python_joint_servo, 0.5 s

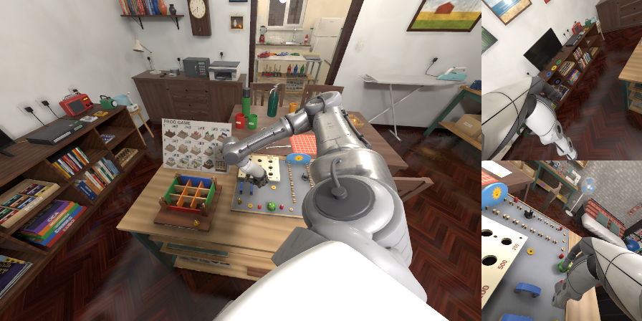R joints 60 75 -85 117 92 -97 -153, 434 -441 120, 1 -2 -100, -88 -47 0, 19, tips 16 26 122, 17 75 124, 7 47 80, -11 43 71. L joints 119 129 -87 133 -86 84 -137, 353 419 493, -1 0 -100, -97 -26 1, 104, tips 9 10 133, 25 -112 135, 6 -113 135, -11 -113 131. Torso joints 794. Base. Head -42 42. Camera 115 -56 719, 55 -50 -67, -67 -74 0
right.servo_j([1.040, 1.313, -1.488, 2.044, 1.602, -1.697, -2.670])
right.gripper.move(0.019)
right.move_thumb(0.016, 0.026, 0.122)
right.move_index(0.017, 0.075, 0.124)
right.move_middle(0.007, 0.047, 0.080)
right.move_ring(-0.011, 0.043, 0.071)
left.servo_j([2.081, 2.246, -1.522, 2.313, -1.493, 1.472, -2.396])
left.gripper.move(0.104)
left.move_thumb(0.009, 0.010, 0.133)
left.move_index(0.025, -0.112, 0.135)
left.move_middle(0.006, -0.113, 0.135)
left.move_ring(-0.011, -0.113, 0.131)
torso.move(0.794)
base.move(0.000, 0.000, 0.000)
head.move(-0.733, 0.735)

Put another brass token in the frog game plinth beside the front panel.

right.servo_j([0.899, 1.390, -1.544, 1.885, 1.443, -1.548, -2.946])
right.move_ring(-0.011, 0.043, 0.070)
left.servo_j([2.080, 2.245, -1.523, 2.313, -1.495, 1.470, -2.396])
